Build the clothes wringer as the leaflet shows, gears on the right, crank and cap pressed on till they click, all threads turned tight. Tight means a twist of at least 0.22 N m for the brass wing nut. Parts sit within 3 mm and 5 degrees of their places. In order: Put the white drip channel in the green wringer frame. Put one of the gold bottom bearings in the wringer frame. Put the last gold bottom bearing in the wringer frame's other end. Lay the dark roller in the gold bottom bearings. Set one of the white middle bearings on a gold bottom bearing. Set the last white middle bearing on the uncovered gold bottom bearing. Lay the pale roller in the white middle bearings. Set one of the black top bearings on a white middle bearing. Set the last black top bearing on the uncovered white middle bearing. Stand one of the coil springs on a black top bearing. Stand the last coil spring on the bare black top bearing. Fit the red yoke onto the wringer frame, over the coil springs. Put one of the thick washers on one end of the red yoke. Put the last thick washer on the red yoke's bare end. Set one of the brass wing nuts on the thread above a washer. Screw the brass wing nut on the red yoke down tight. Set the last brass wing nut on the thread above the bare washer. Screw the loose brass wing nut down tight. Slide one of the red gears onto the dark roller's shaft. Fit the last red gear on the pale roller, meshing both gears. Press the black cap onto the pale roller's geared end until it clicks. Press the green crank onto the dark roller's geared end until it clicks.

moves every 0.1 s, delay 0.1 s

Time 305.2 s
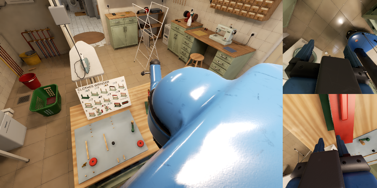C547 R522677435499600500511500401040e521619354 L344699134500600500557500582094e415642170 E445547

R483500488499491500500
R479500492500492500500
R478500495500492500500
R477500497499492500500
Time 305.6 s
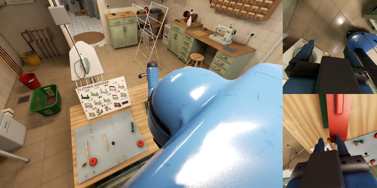C547 R516678430500600500524500403040e518625350 L344699134500600500557500582094e415642171 E445547

R481499502499492500500
R486499510500491501500
R492500515500492501500
R498500517500492500500
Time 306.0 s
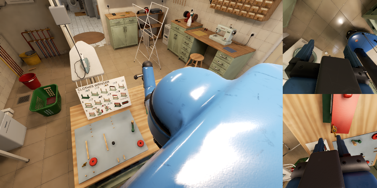C547 R508678431500600499537499407041e515623352 L344700134500600500557500582094e415642171 E445547

R505499516501491500500
R511499513501492500500
R515500509500492500500
R518500509500491500500
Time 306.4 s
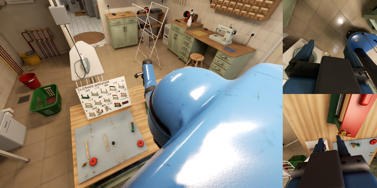C547 R509678437499600499548499412040e515614358 L344700134500600500557500582094e415642171 E445547

R518500504500491500500
R515499496501492500500
R513500489501492500500
R509500484500492500500
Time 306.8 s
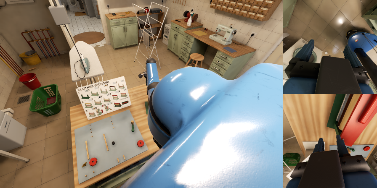C547 R516678438499600499559500419040e518612359 L344700134500600500557500582094e415642170 E445547

R502500481500492500500
R494500481500491500500
R488500482499491500500
R485501483499492500500
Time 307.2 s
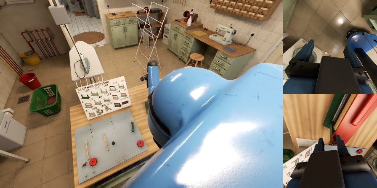C547 R517677432499600500569501428040e519623352 L344700134500600500557500582094e415642171 E445547

R483500486500492500500
R482499492500492500500
R482500499500492500500
R483500506500492500500
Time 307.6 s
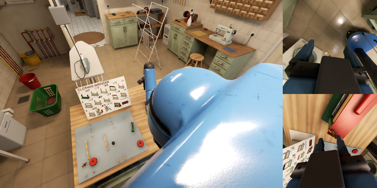C547 R510678426499600500578500437040e516628347 L344700134500600500557500582094e415642171 E445547

R488500512500491500500
R495500516500491500500
R503500517500492500500
R507499517500492500500
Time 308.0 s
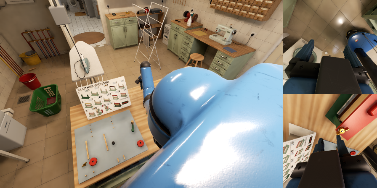C547 R505678430500600499586500448040e513623351 L344700134500600500557500582094e415642171 E445547

R510499516501492500500
R512500513501491500500
R514500507500491500500
R517499500500492500500
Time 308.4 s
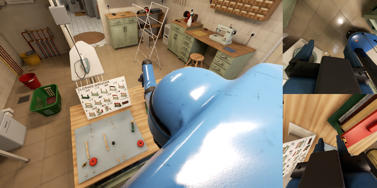C547 R509678437500600499592500460040e515615357 L344700134500600500557500582094e415642171 E445547

R516499492500492500500
R512500485500492500500
R506500481500492500500
R500500478500491500500
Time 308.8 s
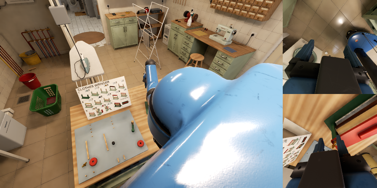C547 R515678434500600499596500472040e518619354 L344700134500600500557500582094e415642171 E445547

R496501477500491500500
R494501478500492500500
R491499482500492500500
R485500489499492500500
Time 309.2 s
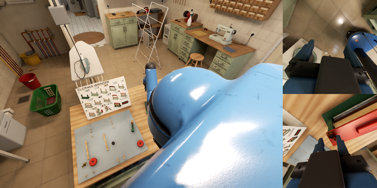C547 R514678425500600500599500485040e517629346 L344700134500600500557500582094e415642171 E445547

R482500497499492500500
R482500503499491500500
R486500509500491500500
R492500514500492501500
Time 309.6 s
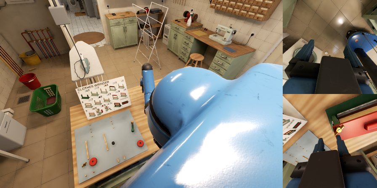C547 R507678423500600499600500498041e514630344 L344700134500600500557500582094e415642171 E445547

R497499517500492501500
R499499518501491500500
R502500517501491500500
R508501514500492500500
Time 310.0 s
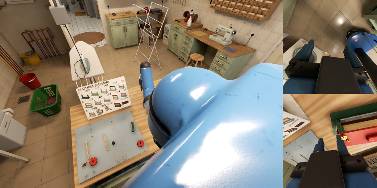C547 R505678430500600499599500511040e513624351 L344700134500600500557500582094e415642171 E445547

R514500509500492500500
R518499503501492500500
R518499496501492500500
R515499489500491500500
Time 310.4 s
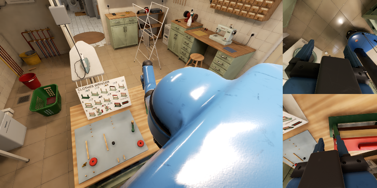C547 R510678433500600499597501524040e515620354 L344700134500600500557500582094e416642171 E445547

R512500483500491500500
R510500479500492500500
R507500477500492499500
R503500478500492499500
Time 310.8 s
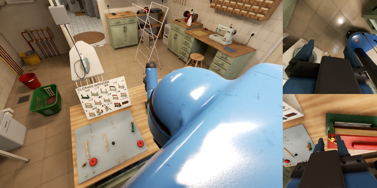C547 R515678427499600500593501536040e518628347 L344700134500600500557500582094e415642170 E445547

R500500492499494500500
R500500515499497500500
R501500524
R501501514
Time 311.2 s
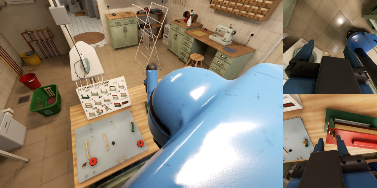C547 R516678425500600500589500545040e518629347 L344700135500600500557500582094e415642171 E445547

hold
hold
hold
hold
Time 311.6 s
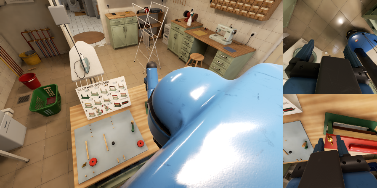C547 R516678428500600499589500545040e518626348 L344699134500600500557500582094e415642170 E445547

R500499500500500500460
hold
hold
hold
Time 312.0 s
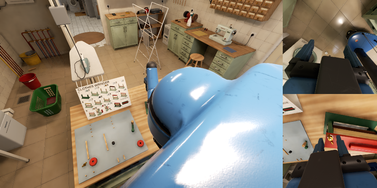C547 R516678428500600499589500545035e518626349 L344700134500600500557500582094e415642171 E445547

hold
hold
R500500499500503500500
R500500499500520500500
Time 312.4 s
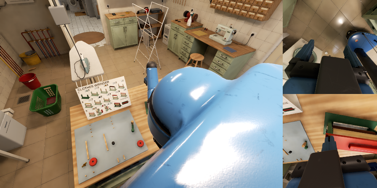C547 R516678428500600499590500545003e518626349 L344700134500600500557500582094e415642171 E445547

R500500499500539500500
R499500499500546500500
R499500499500547500500
R499500499500548500500
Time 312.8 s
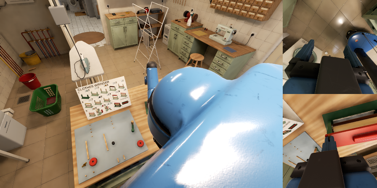C547 R516678428500600499600500498003e518626349 L344700134500600500557500582094e415642171 E445547

R499500499500548500500
R499500499500548500500
R499500499500548500500
R499500499500547500500
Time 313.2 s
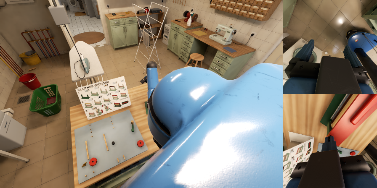C547 R516678428500600499572500431003e518626349 L344700134500600500557500582094e415642171 E445547

R499500499500544500500
R499500500500528500500
R499500500500511500500
hold
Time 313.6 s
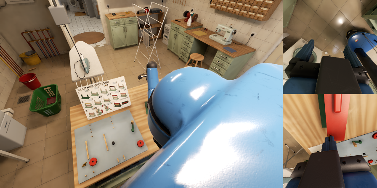C547 R516678428499600499523499403003e518626349 L344700134500600500557500582094e415642171 E445547

hold
R498500500500502500513
hold
hold
hold
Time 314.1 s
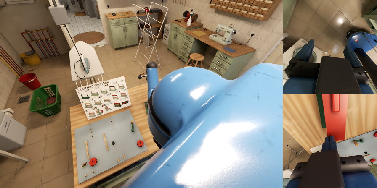C547 R516678428499600499521499402005e518626349 L344700134500600500557500582094e415642171 E445547

hold
hold
hold
hold
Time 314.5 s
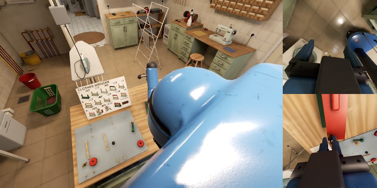C547 R516678428499600499520499402016e518626349 L344700134500600500557500582094e415642171 E445547

hold
R496488494501499500500
R488478487502498501500
R477484475503496502500
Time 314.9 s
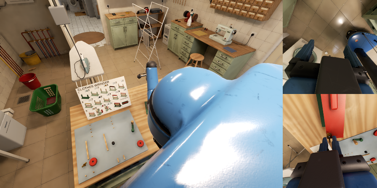C547 R514675426499600501521501402016e518627348 L344699134500600500557500582094e415642170 E445547

R468495465503494502500
R463500460504493502500
R462500460504493502500
R462501460504493502500
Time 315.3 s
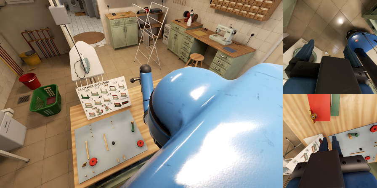C547 R500672411496600507529508405016e514638335 L344700134500600500557500582094e415642171 E445547

R462501460504493502500
R462501460504493503500
R463500460504493503500
R463500460504493502500
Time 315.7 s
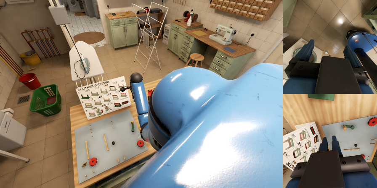C547 R484672394491599513539515409016e510647319 L344700134500600500557500582094e415642171 E445547

R462501460504493502500
R462503460503494502500
R463505460502494502500
R464508460501493501500
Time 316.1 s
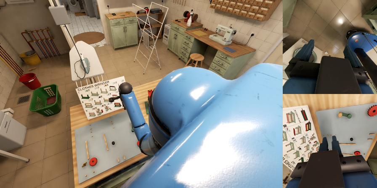C547 R467673376488598518547522415016e508652305 L344700134500600500557500582094e415642171 E445547

R464510461501493500500
R464513461500493500500
R465515461499493500500
R466517461498494499500
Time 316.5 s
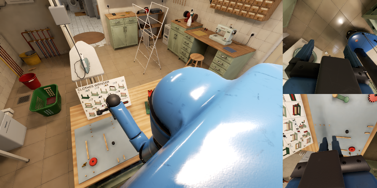C547 R451678358486597518556523420016e508654295 L344700134500600500557500582094e415642171 E445547

R466520461498494498500
R467522462497493497500
R467523463497493497500
R467523463497494497500
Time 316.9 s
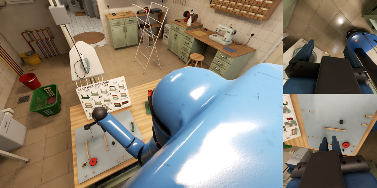C547 R436687341489598513564518426016e507654291 L344700134500600500557500582094e415642171 E445547

R467523462496494497500
R467523462496494497500
R467523463496494498500
R468523463496494498500
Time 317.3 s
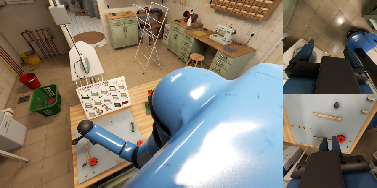C547 R422697323493599508572511431016e500653290 L344700134500600500557500582094e415642171 E445547

R468522463497494497500
R467522462497494497500
R468522463496494497500
R472519468497495498500
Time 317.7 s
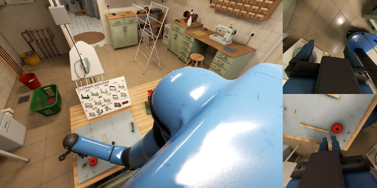C547 R408707307498600503578504438016e489650289 L344700134500600500557500582094e415642171 E445547

R478515475498496499500
R488508486498497499500
hold
hold
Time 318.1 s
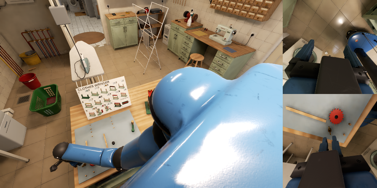C547 R400713298500600500582500442016e479646287 L344700134500600500557500582094e416642171 E445547

hold
hold
hold
R500516500500501500500
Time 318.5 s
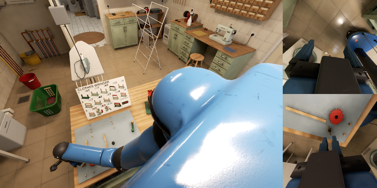C547 R400713298500600500581500442016e479646287 L344700134500600500557500582094e415642171 E445547

R500531501
R501531501500501501500
R501525501500501501500
R500521500
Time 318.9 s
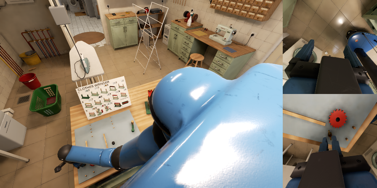C547 R400724298500600500581500441016e477645288 L344700134500600500557500582094e415642171 E445547

R500517500
R501510500
hold
hold
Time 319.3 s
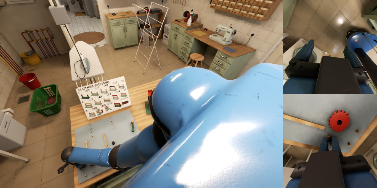C547 R400731298500600500580500441016e475644288 L344700134500600500557500582094e415642171 E445547

hold
R500499500500500500484
hold
hold
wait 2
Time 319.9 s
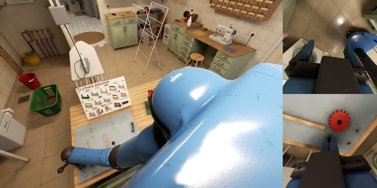C547 R400730298500600500580500441004e475644288 L344700134500600500557500582094e415642171 E445547

hold
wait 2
R501487502
R504475508500501500500
R512474522500502500500
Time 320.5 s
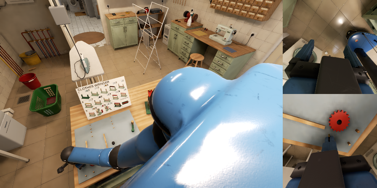C547 R400728298499600500580500441003e476644288 L344700134500600500557500582094e415642171 E445547

R519478536500503500500
R522480543500503499500
R523480545500503499500
R522480545501503499500
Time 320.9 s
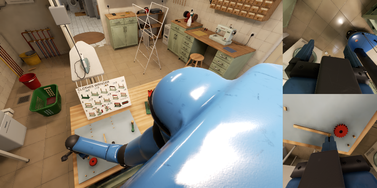C547 R407717312499600499578500438003e484648292 L344700134500600500557500582094e415642171 E445547

R522480544501503499500
R522480544500504500500
R522480544500504500500
R522480544501503499500
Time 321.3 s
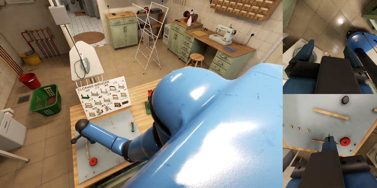C547 R417708332499600500575500434003e489649297 L344700134500600500557500582094e415642171 E445547

R522480543501503499500
R519483537500503500500
R514486528500502500500
R507492515
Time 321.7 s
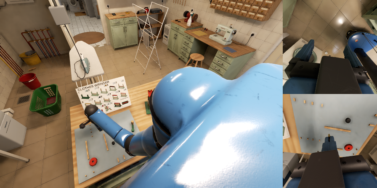C547 R426700350499600500572500430003e490648303 L344700134500600500557500582094e415642171 E445547

R502498504
R500500500
hold
B500500499
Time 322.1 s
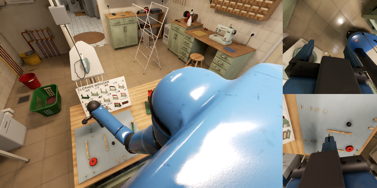C547 R428698355500600500571500430003e490648305 L344700134500600500557500582094e415642171 E445547

B498496490
B495488473
B491481457
B488477446
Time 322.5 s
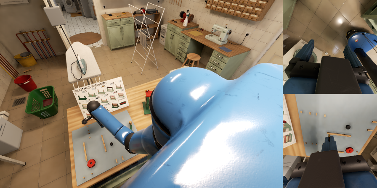C547 R429698355500600501571500430003e492648307 L345701135500600501557499582094e417642172 E445547

B487475442
B488476445
B490481455
B494488470
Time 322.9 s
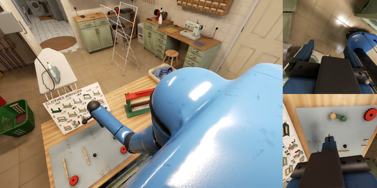C547 R427698354499600500571500430003e489647303 L344699133500600500557500582094e414642169 E445547

B498495487
B499495487
B498488472
B496479456
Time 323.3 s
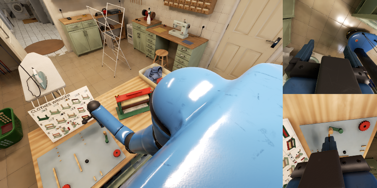C547 R428698355500600500571501430003e491648306 L344700135500600500557500582094e415642172 E445547

B495474446
B494471441
B495473443
B496478453
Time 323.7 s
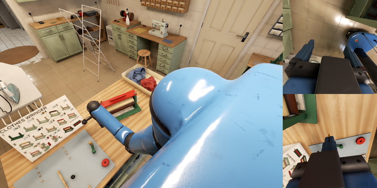C547 R428698354500600500571500430003e491648304 L344699134500600500557500582094e415642170 E445547

B497486468
B498494486
hold
hold
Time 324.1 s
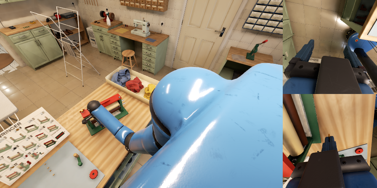C547 R427698354499600500571500430003e489648304 L344699134500600500557500582094e414642170 E445547

hold
hold
hold
hold
